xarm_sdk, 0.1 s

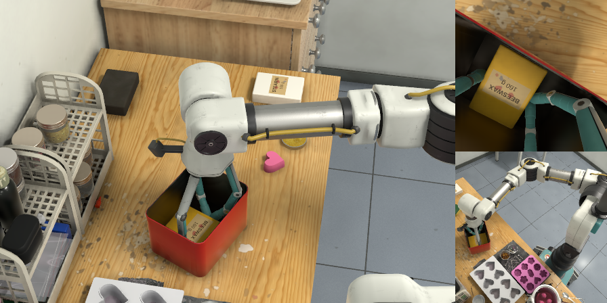R 497 269 23, 0 0 -100, 84 -55 0, 44, tips 0 -77 200, 4 1 200, -4 1 200. Camera -333 237 1081, 68 0 -73, -1 -100 0
arm.set_servo_cartesian([496.7, 268.9, 23.5, -179.8, 0.0, 56.7])
arm.set_gripper_position(216)
arm.move_thumb(0.0, -77.5, 200.0)
arm.move_index(3.8, 1.2, 199.8)
arm.move_middle(-4.1, 1.2, 199.7)

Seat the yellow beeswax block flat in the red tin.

arm.set_servo_cartesian([496.6, 268.9, 21.9, -179.7, -0.1, 56.7])
arm.set_gripper_position(232)
arm.move_thumb(0.0, -70.0, 201.0)
arm.move_index(-6.7, -4.3, 195.3)
arm.move_middle(6.9, -4.3, 195.2)
